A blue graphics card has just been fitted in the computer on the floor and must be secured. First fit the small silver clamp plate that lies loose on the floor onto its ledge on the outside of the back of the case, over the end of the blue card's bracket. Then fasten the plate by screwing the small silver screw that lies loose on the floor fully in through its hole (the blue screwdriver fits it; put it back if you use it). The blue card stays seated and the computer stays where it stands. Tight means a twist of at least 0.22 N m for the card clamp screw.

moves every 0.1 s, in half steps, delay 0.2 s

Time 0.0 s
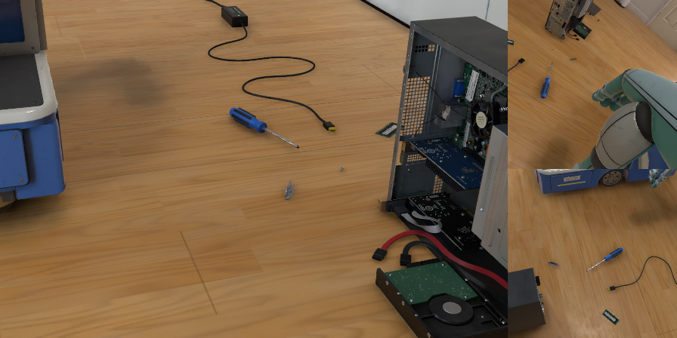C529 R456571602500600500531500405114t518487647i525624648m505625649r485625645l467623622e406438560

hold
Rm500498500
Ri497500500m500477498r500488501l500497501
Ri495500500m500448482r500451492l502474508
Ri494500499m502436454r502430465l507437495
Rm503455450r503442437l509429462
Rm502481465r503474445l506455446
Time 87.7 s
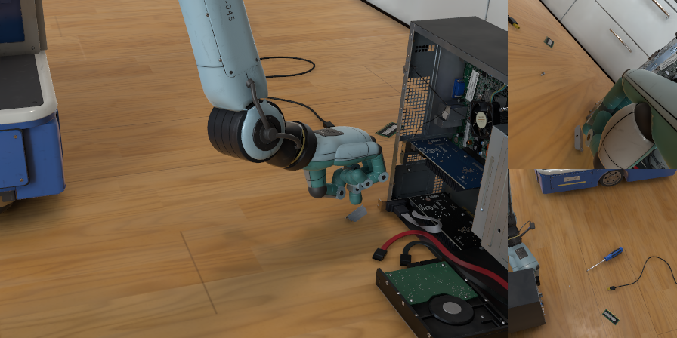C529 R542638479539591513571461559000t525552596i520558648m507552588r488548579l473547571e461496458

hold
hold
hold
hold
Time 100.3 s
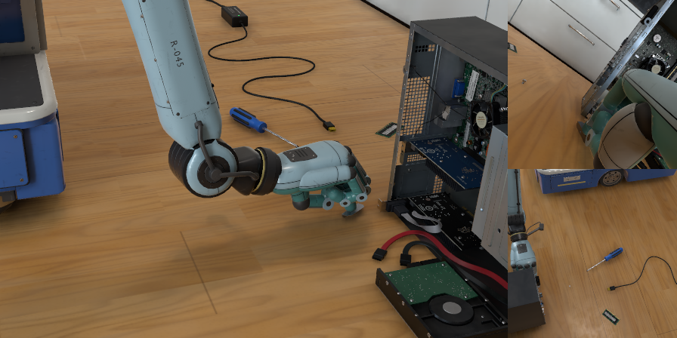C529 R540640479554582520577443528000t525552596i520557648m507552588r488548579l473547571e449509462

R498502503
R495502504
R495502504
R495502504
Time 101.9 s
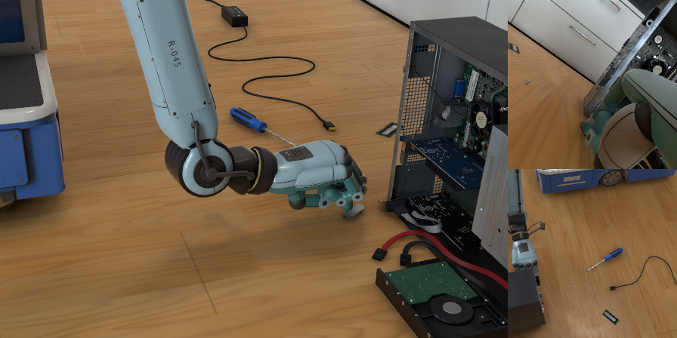C529 R538640481554582520577443528000t525552596i520559648m507552588r488548579l473547571e449509462

Ri500497499
Ri500501500
Ri500502501
Ri500502501
hold
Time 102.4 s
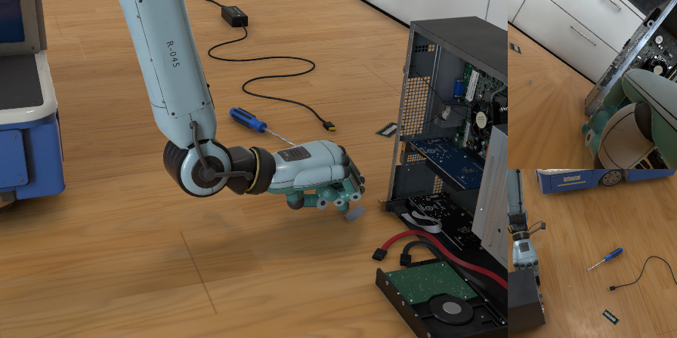C529 R538641481554582520577443528000t525552596i521555648m507552588r488548579l473547571e449509463

hold
R496480502501510506500
R491464504504518512500
R490458505506528518500
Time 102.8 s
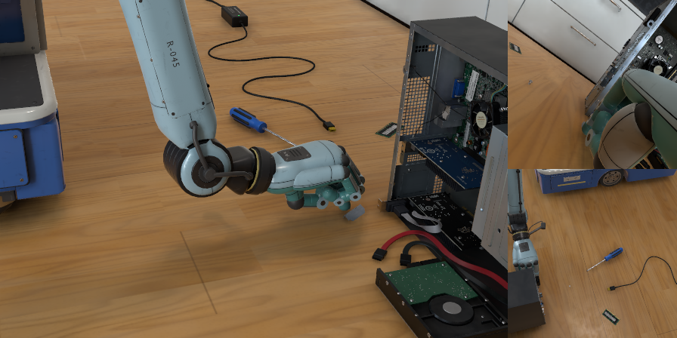C529 R537640481554582519577443527000t525552596i521557648m507552588r488548579l473547571e449508463

R486470503507534523500
R486482503508540526500
R487488502507542528500
R487490502507542528500
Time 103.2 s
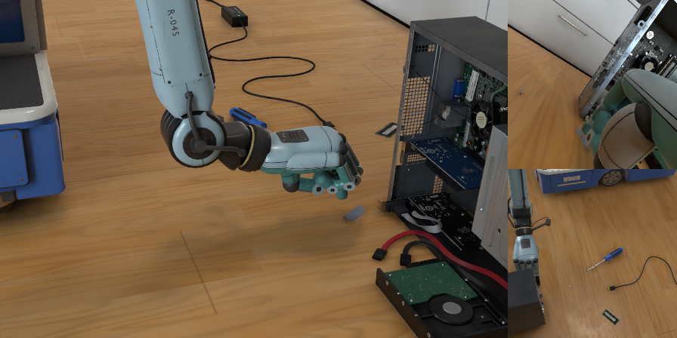C529 R536635481548587514586451512000t525552596i521557648m507552588r488548579l473547571e455496468

R487490502507542528500
R486492501507542528500
R488490500507542528500
R487492499505542529500
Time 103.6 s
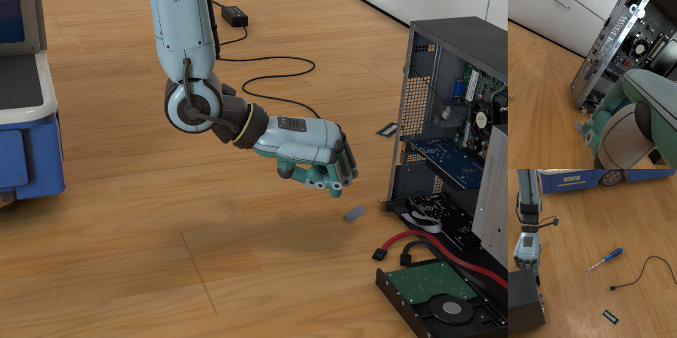C529 R533634481538592509592463490000t525552596i521557648m507552588r488548579l473547571e459487475

R487490502505542529500
R488490500505542529500
R488490500507542528500
R487492499507544528500
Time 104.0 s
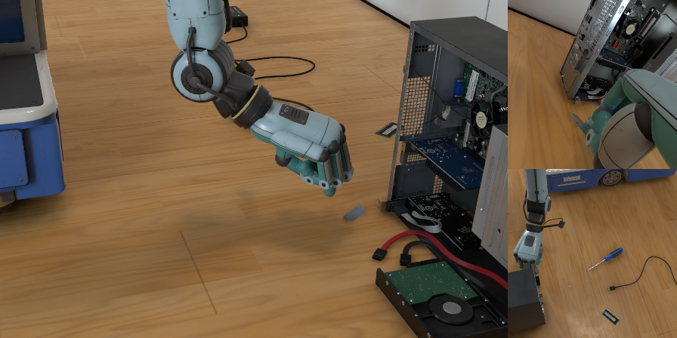C529 R531633481525597505592477469000t525552596i521557648m507552588r488548579l473547571e463479482

R488492500507542528500
R488492500505542529500
R490490501507540528500
R493492503504530521500
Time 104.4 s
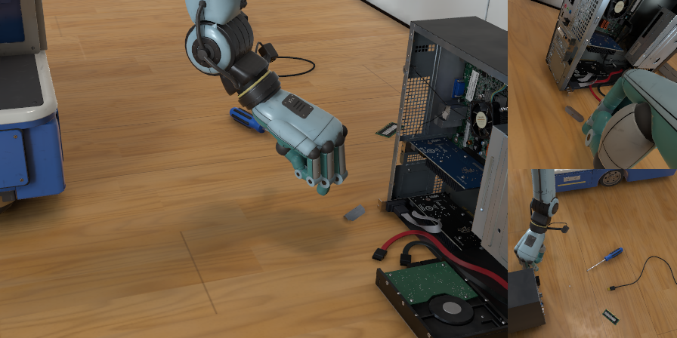C529 R528632480513599505585492448000t525552596i521557648m507552588r488548579l473547571e466473487

hold
hold
hold
hold
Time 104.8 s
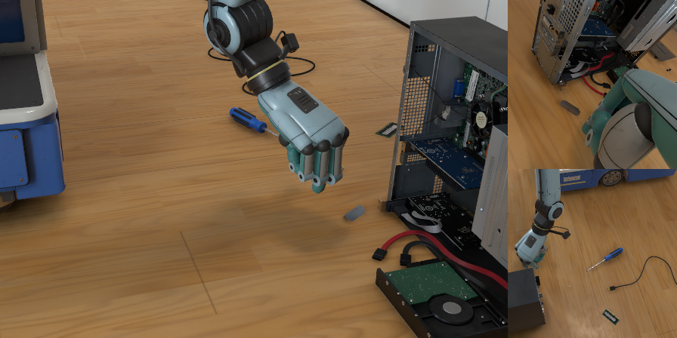C529 R527632480505600505578500438000t525552596i521557648m507552588r488548579l473547571e469470489

hold
hold
Rt499501509i498510502
Rt498493532i497531505
Rt495466550i497551503l501500500
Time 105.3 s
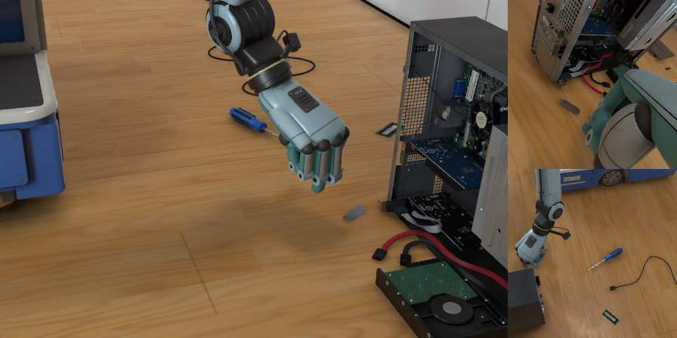C529 R527632480504600505578500437000t525552596i521558648m507552588r488548579l473547571e469470490

Rt494438540i498548499
Rt495444518i500532496l501500500
Rt498469501i501518496l501500500
Rt500489497
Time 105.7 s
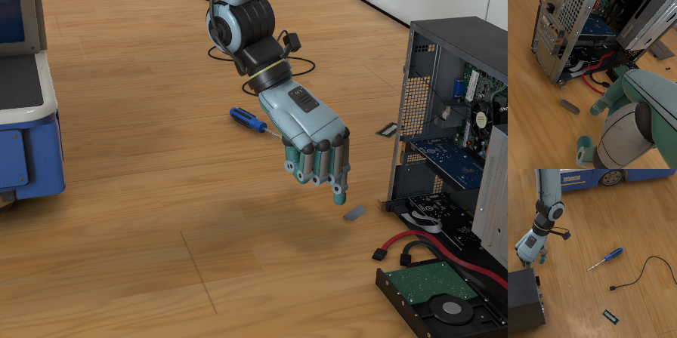C529 R527632480504600505578500437057t519507650i517612651m507552588r488548579l474547571e469470490

Rt500496499
Rt500501500i500498500
Rt500506501i500495501
Rt500509501i500492500
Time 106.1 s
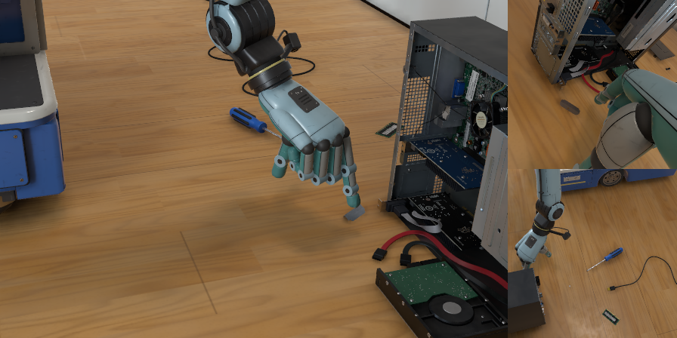C529 R527632480504600505578500437081t518487647i518622649m507552588r488548579l474547571e469470490

Rt499510500i499494499
Rt499510500i499495498
Rt500511500i500494499
Rt500510500i500492500
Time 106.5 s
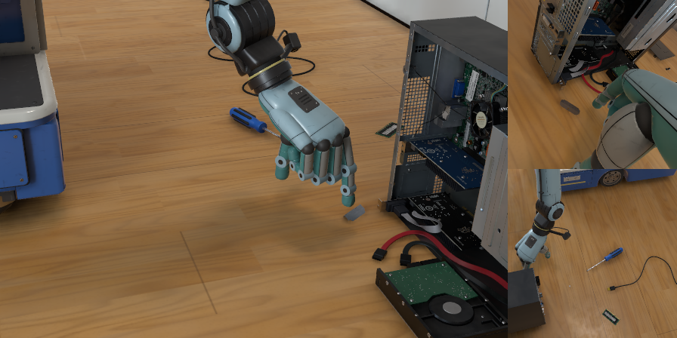C529 R527632480504600505578500437064t518499648i518610650m507552588r488548579l474547571e469470490

Rt500510496i500490496
Rt500510489i500490490
Rt501510484i501490485
Ri502491485
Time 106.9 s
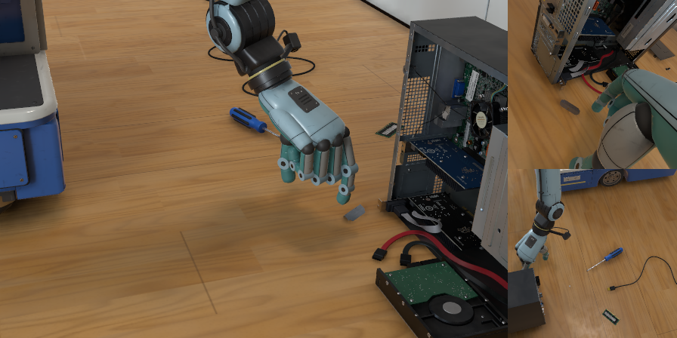C529 R527632480504600505578500437045t518512646i518599647m507552588r488548579l474547571e469470490

Rt501506490i501491490
Rt501508495i501491496
Rt501510497
Rt501509499i501495500
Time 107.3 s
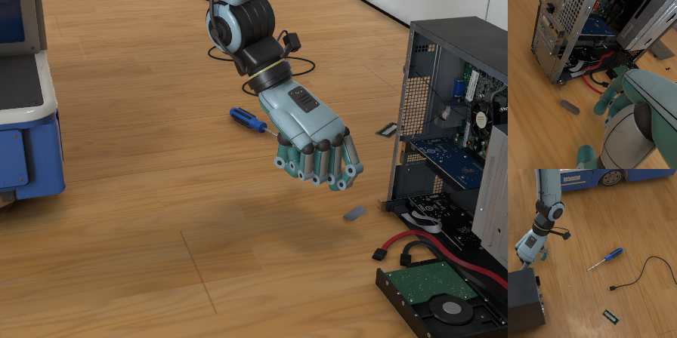C529 R527631480504600505578500437028t519523630i520586630m507552588r488548579l474547571e469470490

Ri501495500
Rt500501500
hold
Rt500501500
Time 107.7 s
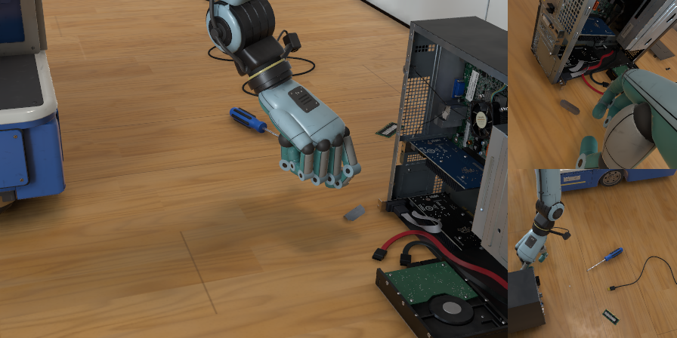C529 R527632480504600505578500437015t520533628i521579630m507552588r488548579l474547571e469470490

Rt500499500i500499500
Rt500503498i500495498m500500498r500500498l500500499
Rt501501500i500499500m501500500r500501500l501500500
Rt500502499i500498499
Rt500501501i499502501m500500502r500500501
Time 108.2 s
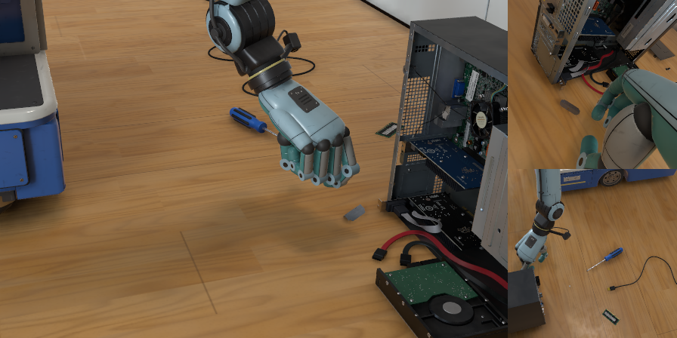C529 R527632480504600505578500437012t520534627i521575629m507551587r488548578l474547570e469470490

Ri500501501
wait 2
R522510495
R544520490
R563530485
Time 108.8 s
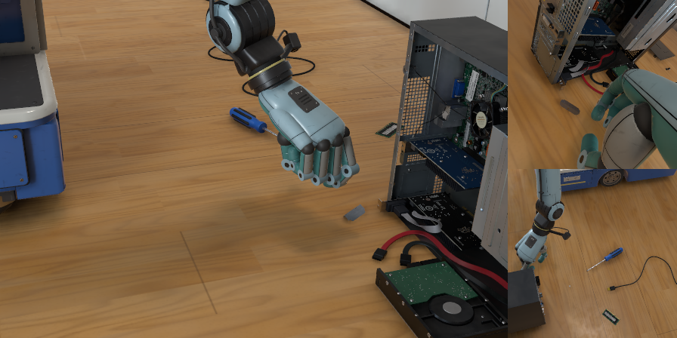C529 R527632480504600505578500437011t520535628i521577630m507551589r488548579l475547571e469470490

R568536485
R567542490
R559546496
R539538501
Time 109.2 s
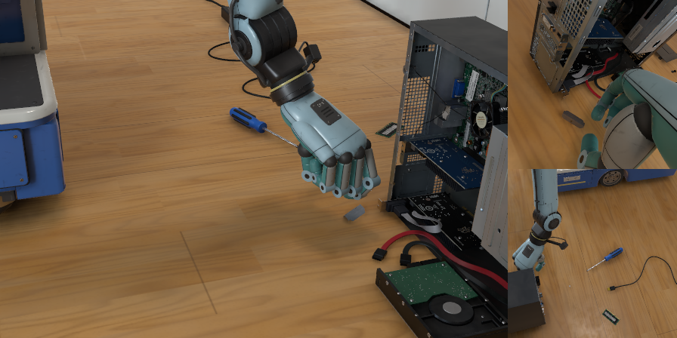C529 R537637478504600505578500437011t520535628i521577630m507551589r488548579l475547571e470478487

R521522501501500498500
hold
hold
hold
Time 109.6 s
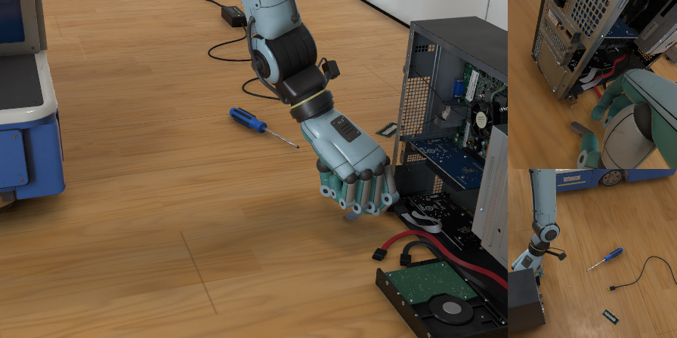C529 R542642478504600506578500437011t520535628i521577630m507551589r488548579l475547571e469485487

R501504503t500499500i499502500
R501510506497502501500t500498500
R500514507
R499516506496502502500t500498500i500501499
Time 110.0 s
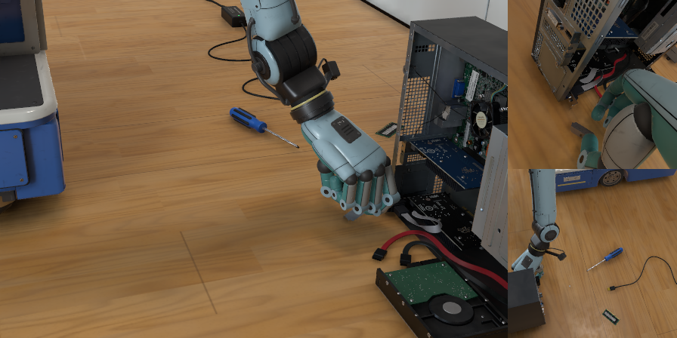C529 R542642478504600506578500437013t520534628i520578630m507551589r488548579l475547571e469486487

R498516503
R501514503
hold
R502506501
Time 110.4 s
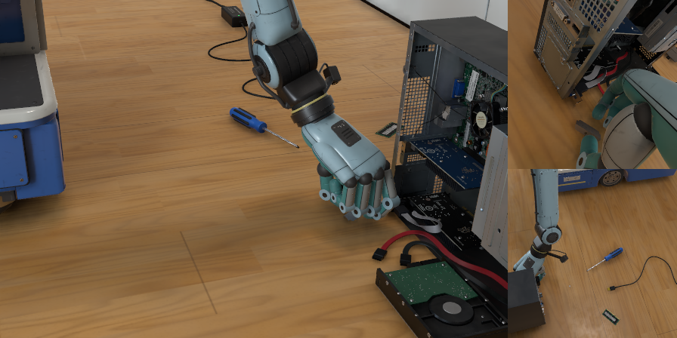C529 R542645479503600504577500437015t520532628i520579629m507551589r488548579l475547571e468489488

hold
R498502499
hold
hold
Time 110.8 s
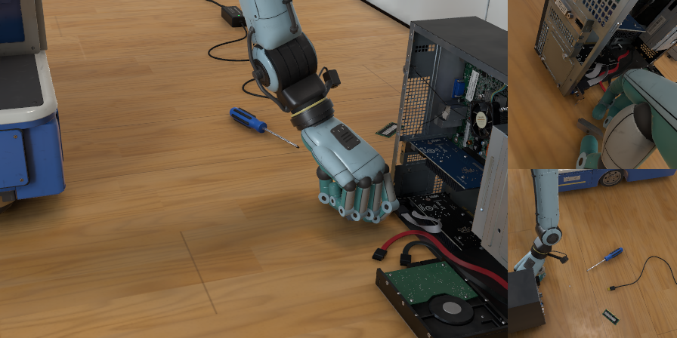C529 R542645479503600504577500437015t520532628i520579629m507551589r488548579l475547571e468490488

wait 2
R500502500
R500504500
R500506500
R500506500
R500506500
R500500500
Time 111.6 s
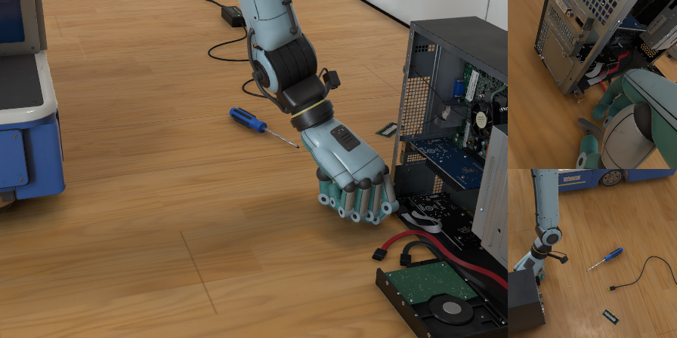C529 R542646479503600504577500437015t520532628i520579629m507551589r488548579l475547571e468491488

hold
Ri500501501
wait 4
Rt500504500i500497501
Rt500505500i500496500
Ri500495500
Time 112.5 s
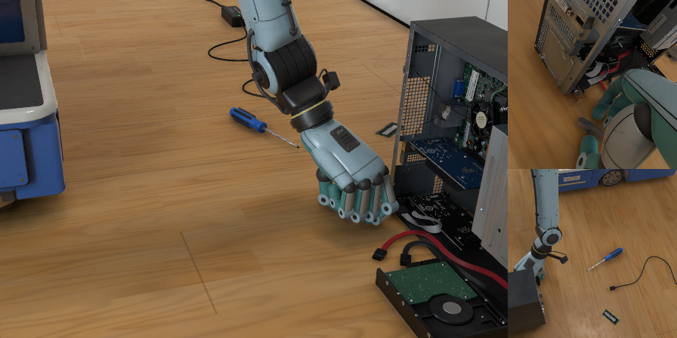C529 R542646479503600504577500437015t520532628i521579629m507551589r488548579l475547571e468491488

Ri500495500
Rt500501500i500495500
Rt500501500i500495500
Rt501502500i501495500
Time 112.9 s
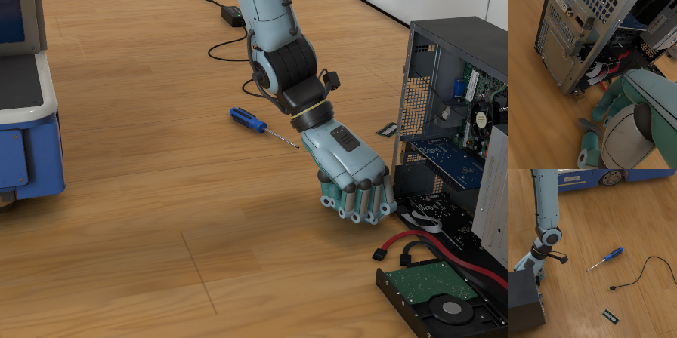C529 R542646479503600504577500437008t520537628i521574630m507551588r488548579l475547571e468491488

Rt500503500i500495500
Rt500503500i500495500
Rt500504500i501495500
Rt500500499i500499499
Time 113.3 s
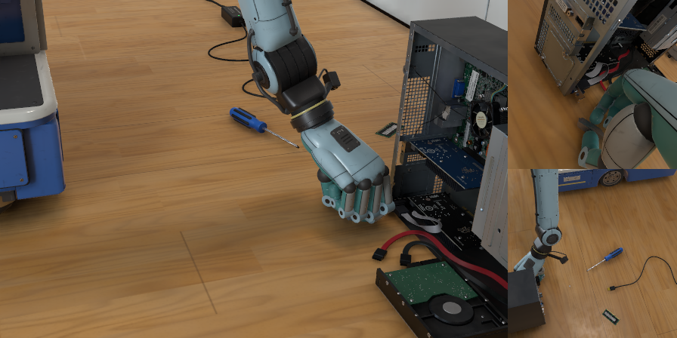C529 R542646479503600504577500437003t521539628i522569630m507551588r488548579l475547571e468491488

Rt500501498i500498498m500501497r500500497l500500498
Rm500500496r500500496l500500497
Rt500503499i500497499
Rm500500496r500501497l500501497
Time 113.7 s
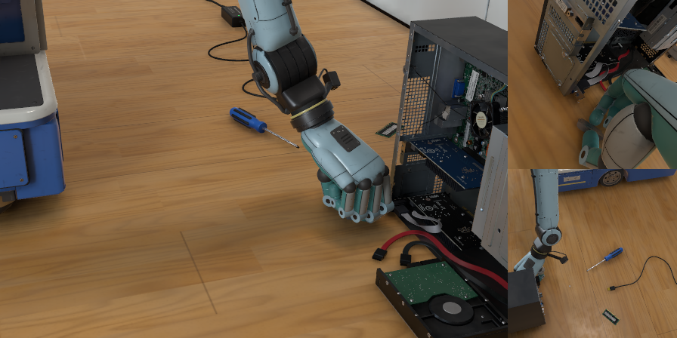C529 R542646479503600504577500437003t521539628i522568629m507552587r488548577l475547570e468491488

hold
hold
R500494500
R500488500
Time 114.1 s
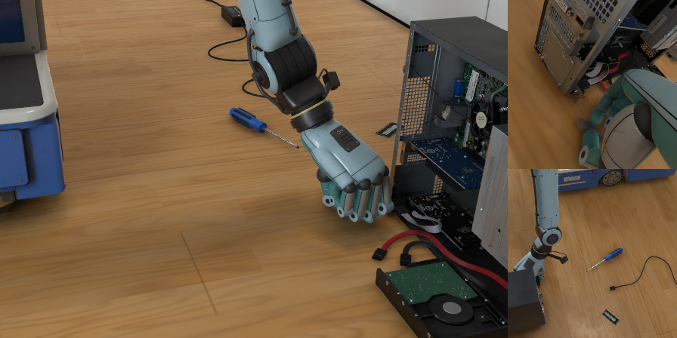C529 R542646479503600504577500437003t521540628i522568630m508552582r488548573l474548566e468491488

R500482500m500500499r500501499l501500499
R500482500
R500486500
hold
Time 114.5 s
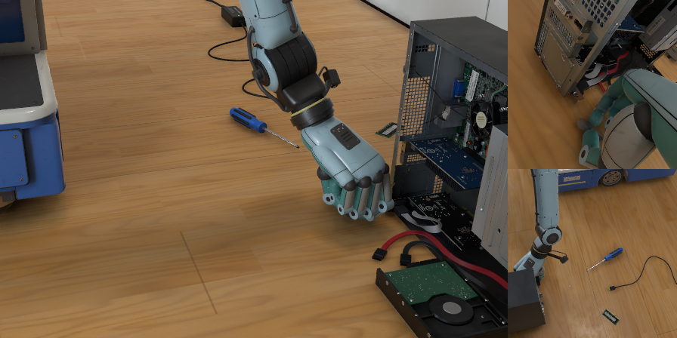C529 R542644479503600504577500437002t521540628i522568630m508552582r488549573l475548566e469488488

hold
hold
hold
R471492498500504500500
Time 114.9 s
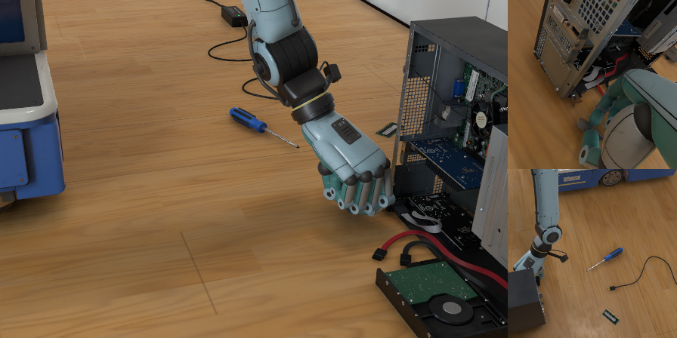C529 R542643479503600504577500437002t521540628i522568630m508552581r488549573l475548565e469487488

R446486500502510501500
R435486502502522501500
R446490507500532500500
R456496510500540500500
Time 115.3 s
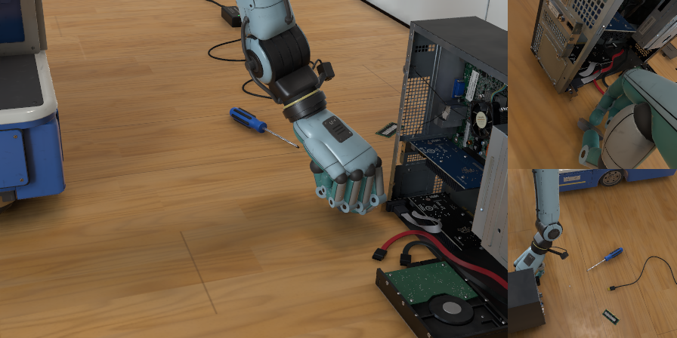C529 R537642479503600504575500433002t521540628i522568630m508552581r488549573l475548565e469483489

R463498515500542500500
R466498514499544502500
R466498514499544502500
R466498514499546502500
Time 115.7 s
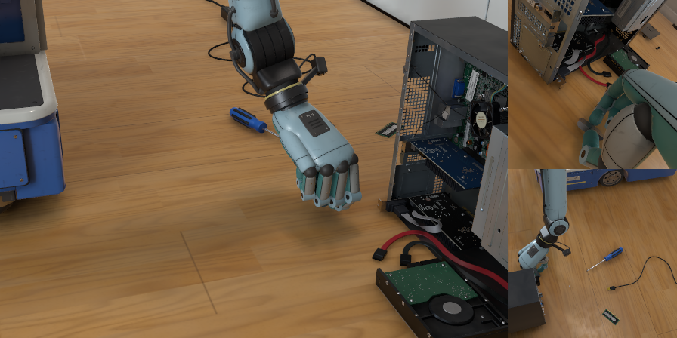C529 R530641481505600504559500419002t521540628i522568630m508552581r488549573l475548565e470482495

R464500513499546502500
R466500514499544502500
R466500514499544502500
R467500515500544500500
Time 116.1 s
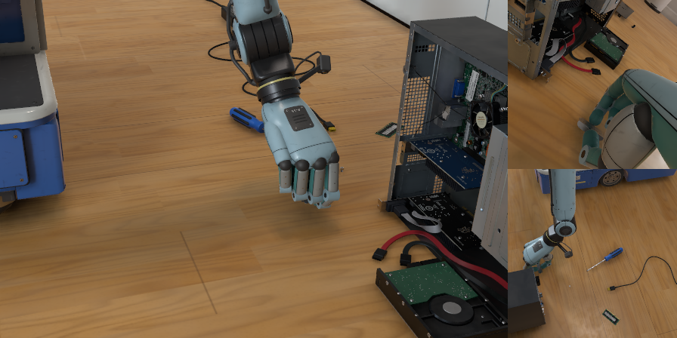C529 R525641482505600502538500407002t521540628i522568630m508552581r488549573l475548565e470482500

R466500514500544500500
R466500514502544501500
R467498512501544503500
R468498513501544503500
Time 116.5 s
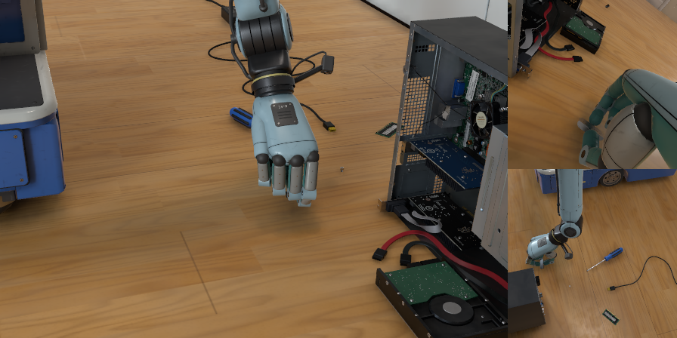C529 R520641484506600501515500401002t521540628i522568630m508552581r488549573l475548565e469483504

R469502512499542502500
R475516510499532502500
R482528506500522500500
R492526505t500502500i501496498
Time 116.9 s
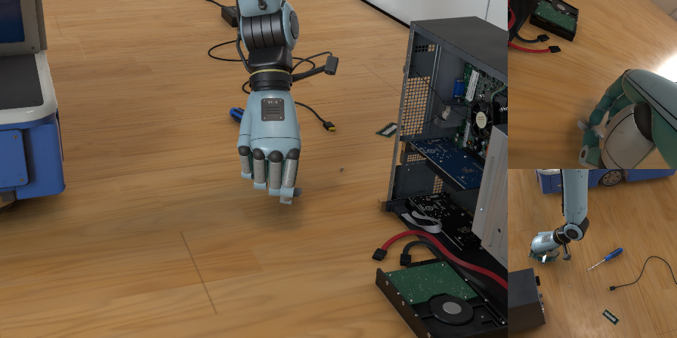C529 R515642486506600500493500400002t521540628i522568630m508552581r488549573l475548565e469484506

R494518501
hold
hold
hold
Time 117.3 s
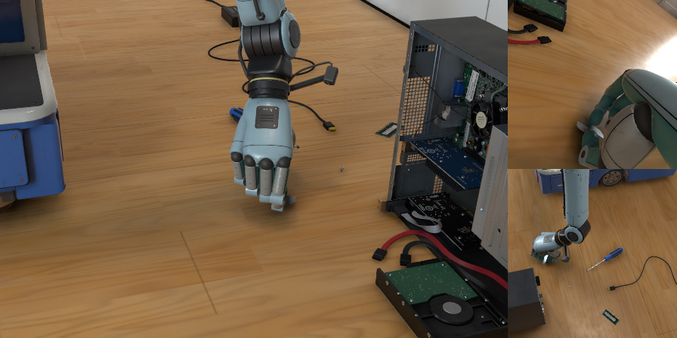C529 R514645487506600500488500401002t521540628i522568630m508552581r488549573l475548565e467489506

hold
R500502500
R500506500
R500508500
R500508500
R500508500
R500508500
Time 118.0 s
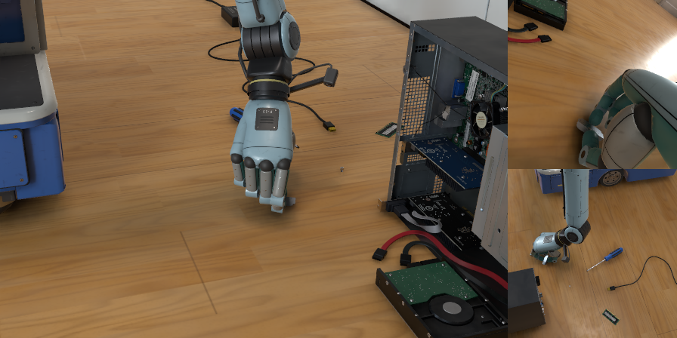C529 R514646487506600500488500401002t521540628i522568630m508552581r488549573l475548565e466490506

R500500500
hold
hold
hold
hold
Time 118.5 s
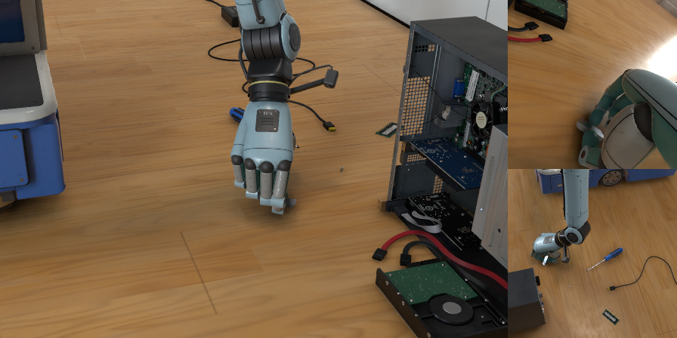C529 R514646487506600500488500401002t521540628i522568630m508552581r488549573l475548565e466490506

hold
Ri500497499
Rt500501500i500499500
Rt500499500i500501500
hold
Rt500499500i500501500
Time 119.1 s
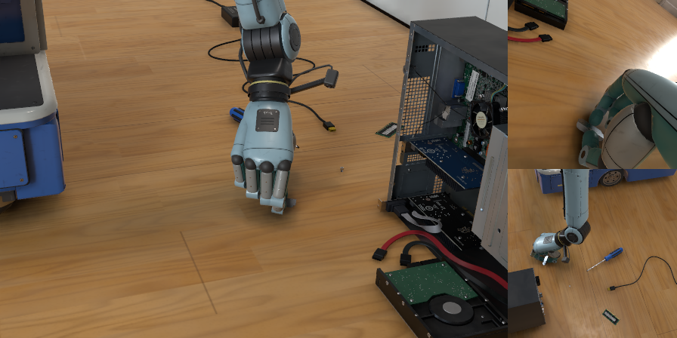C529 R514646487506600500488500401003t521539628i522568630m508552581r488549573l475548565e466490506

Rt500498500i500502500
Rt500497500i500503500
Rt500493501i499509500m500500502r500500501l500500501
Rt499491501i498513499m500500504r500500502l500500502
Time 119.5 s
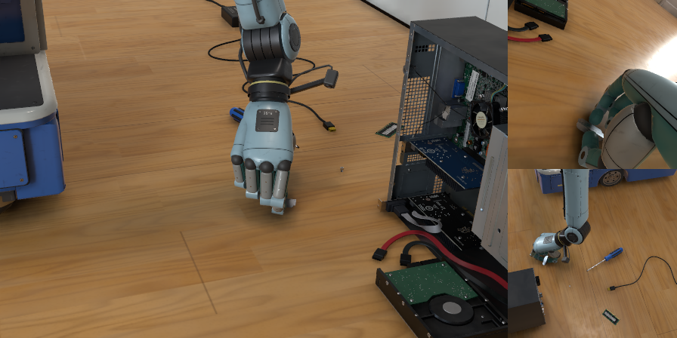C529 R514646487506600500488500401005t521538628i522570630m508552581r488549573l475548565e466490506

Ri498512499m500500505r500500502l500498503
Rt500495500i499504500m500500504r500500502l501498503
Ri500498501m500500503r500500502l500499503
Rr500500502l500500502
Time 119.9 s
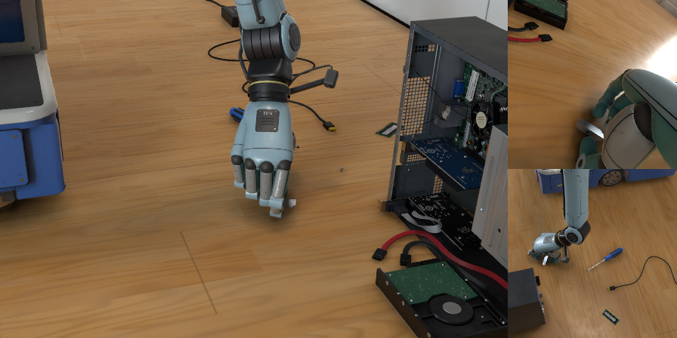C529 R514646487506600500488500401020t520530628i520583629m508552586r488549575l475546568e466490506

Ri500499500r500499503
R500500500t500502500m500500501
Rt500503499i501498499m500500499r500499500l501501499
Rm500500497r500500497l501501498
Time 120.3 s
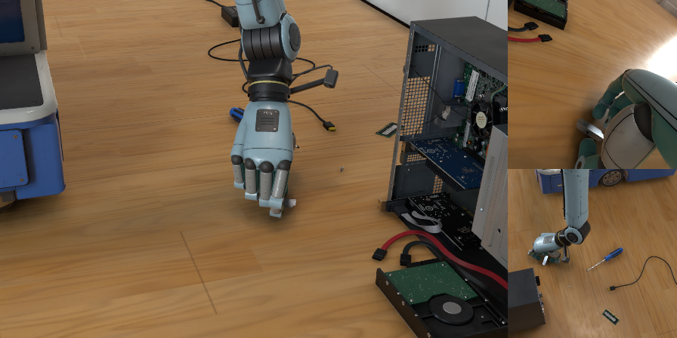C529 R514646487506600500488500401020t520528628i520580629m508552588r489548578l474546570e466490506

Rm500500496l501501497
Rt500501500i500498500m500500496r500500497l500500497
Rt500501501i499501501m500500503r500500503l500499503
Rr500500503l500500502
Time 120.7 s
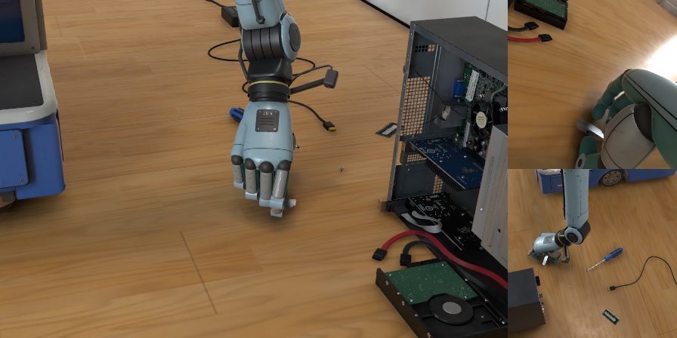C529 R514646487506600500488500401016t521531628i521578629m508552584r489548575l475547567e466490506

Rt500501500l500500502
Rl500500501
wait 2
R500492500
R500484500499500502500
R500478500
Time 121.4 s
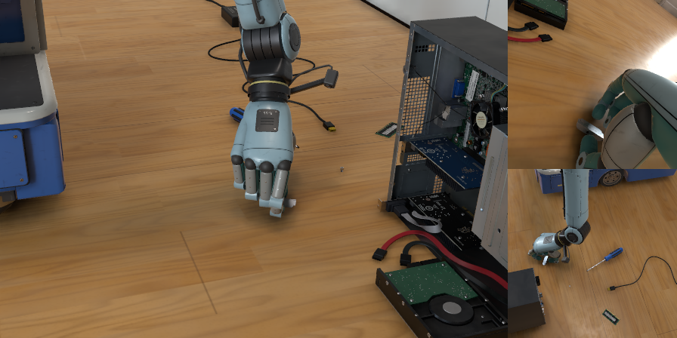C529 R514646487506600500488500401015t521533628i520579629m508552588r489548578l475546571e466490506

R502476501
R500480500
R500488500
hold
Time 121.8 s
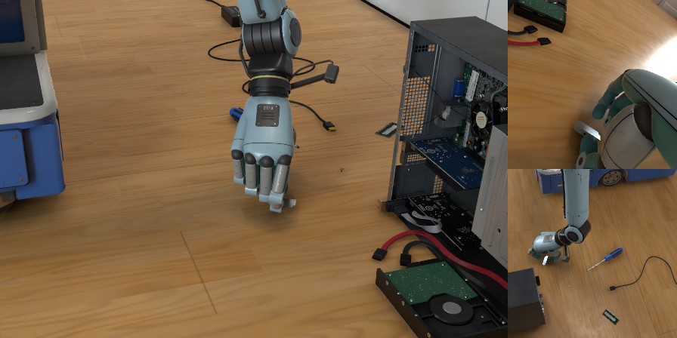C529 R514643487505600499488500401015t521533628i520579630m508552588r489548578l475546571e468486506

hold
hold
R500468500
R500444500
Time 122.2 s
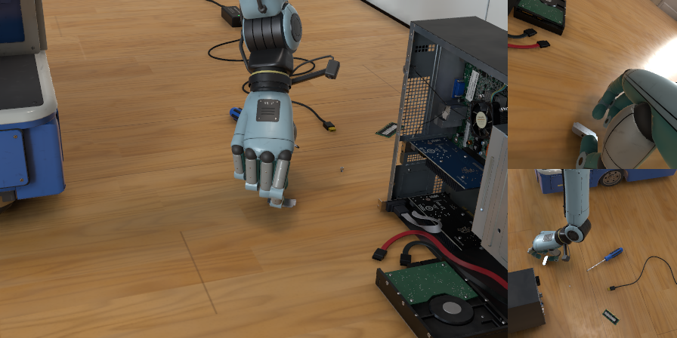C529 R514642487505600499488500401015t521533628i520579630m508552588r489548578l475546571e468485506

R502440501
hold
hold
hold
